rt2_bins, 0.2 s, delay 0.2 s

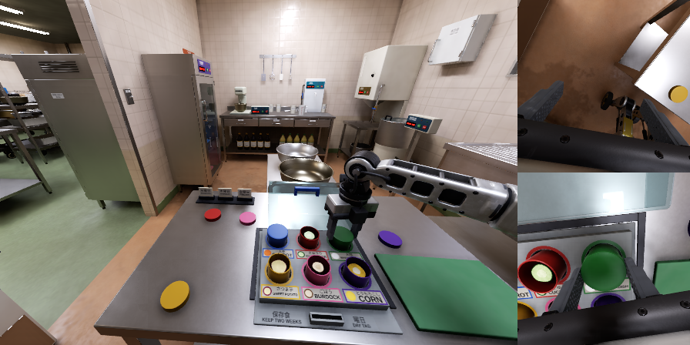R 470 -263 61, 1 0 -100, 1 -100 0, 58. L 306 429 218, 14 4 -99, 26 -96 -1, 110. Base. Camera 129 -5 430, 89 -6 -45, -7 -100 0

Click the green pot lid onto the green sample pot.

0 128 128 129 128 128 127 94 128 128 128 128 128 128 0 128 128 128
